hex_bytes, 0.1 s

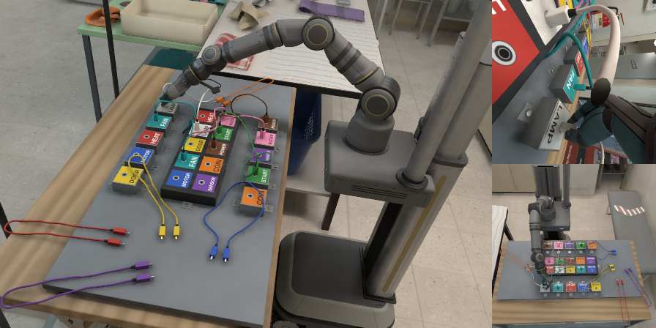R -194 711 1143, -50 78 37, -59 0 -81, 1, tips 7 30 104, 13 48 106, 5 38 53. Base. Camera 780, 6 63 77, 100 -9 0

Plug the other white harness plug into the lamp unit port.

7FB8007FB800800800FFF7E975D8527D98AE86780080081A800800800
